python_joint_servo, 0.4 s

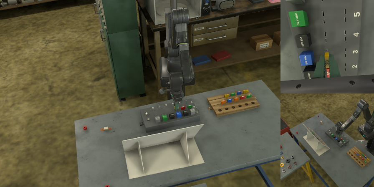R joints -4 39 88 0 53 80, 556 -35 86, 0 0 -100, -97 -24 0, 8. Torso joints 501. Base. Camera 1976 -102 1406, -76 -8 -64, -2 100 -9
arm.servo_j([-0.062, 0.684, 1.532, -0.001, 0.923, 1.391])
arm.gripper.move(0.008)
torso.move(0.501)
base.move(0.000, 0.000, 0.000)

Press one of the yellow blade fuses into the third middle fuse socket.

arm.servo_j([-0.060, 0.694, 1.534, -0.001, 0.911, 1.389])
arm.gripper.move(0.000)
